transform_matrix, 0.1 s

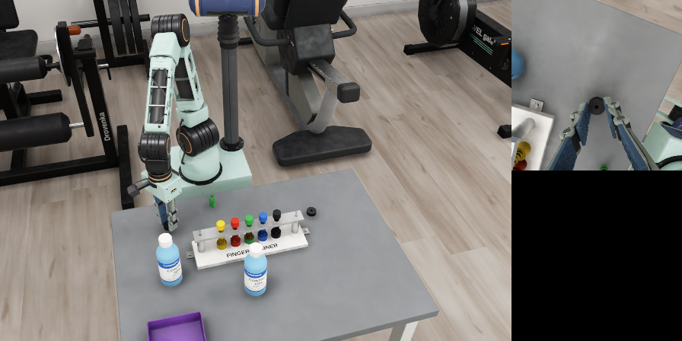R 300 -142 939, 0 0 -100, -82 -57 0, 27. Base. Camera 1325 -162 2034, -72 20 -67, 26 97 1
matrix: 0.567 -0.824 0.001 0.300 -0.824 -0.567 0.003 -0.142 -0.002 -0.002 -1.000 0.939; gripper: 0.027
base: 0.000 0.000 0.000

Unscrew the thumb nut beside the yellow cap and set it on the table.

matrix: 0.562 -0.827 -0.001 0.300 -0.827 -0.562 0.004 -0.142 -0.003 -0.002 -1.000 0.932; gripper: 0.017
